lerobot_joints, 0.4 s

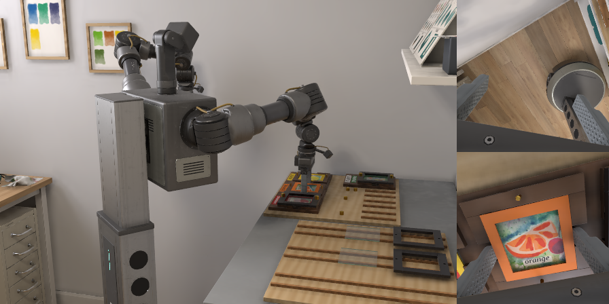R joints 100 -1 -117 69 -66 18 30, 596 -41 42, 2 2 -100, -74 -67 -3, 99. L joints -10 125 10 116 -71 29 127, 376 515 230, 0 0 -100, 0 -100 0, 110. Torso joints 719. Base. Camera -673 -1569 650, 50 83 -23, 85 -52 -1
{"right_j1.pos": 100.1, "right_j2.pos": -1.0, "right_j3.pos": -117.1, "right_j4.pos": 69.2, "right_j5.pos": -65.8, "right_j6.pos": 18.3, "right_j7.pos": 29.9, "right_grip.pos": 90, "left_j1.pos": -10.4, "left_j2.pos": 125.1, "left_j3.pos": 9.7, "left_j4.pos": 116.1, "left_j5.pos": -70.8, "left_j6.pos": 29.4, "left_j7.pos": 127.5, "left_grip.pos": 100, "t1.pos": 719.3, "forward.pos": 0.0, "left.pos": 0.0, "turn_left.pos": 0.0}

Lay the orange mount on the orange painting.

{"right_j1.pos": 99.6, "right_j2.pos": -2.6, "right_j3.pos": -118.3, "right_j4.pos": 66.7, "right_j5.pos": -66.7, "right_j6.pos": 19.7, "right_j7.pos": 28.9, "right_grip.pos": 87, "left_j1.pos": -10.4, "left_j2.pos": 125.2, "left_j3.pos": 9.8, "left_j4.pos": 116.1, "left_j5.pos": -70.8, "left_j6.pos": 29.4, "left_j7.pos": 127.5, "left_grip.pos": 100, "t1.pos": 719.3, "forward.pos": 0.0, "left.pos": 0.0, "turn_left.pos": 0.0}
